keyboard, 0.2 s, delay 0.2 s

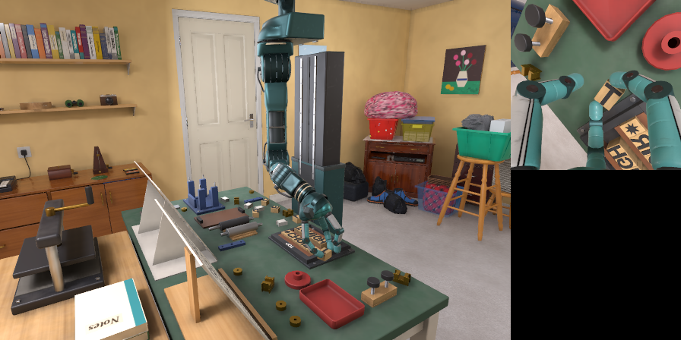R 193 445 788, 30 90 -33, -61 45 65, 38, tips 0 -26 153, 24 14 154, -24 14 154. Base. Camera 526, -1 26 97, 100 3 0

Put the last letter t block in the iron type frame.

> d11 f7 w34 e4 x15 index -1 -1 0 middle 1 -1 0
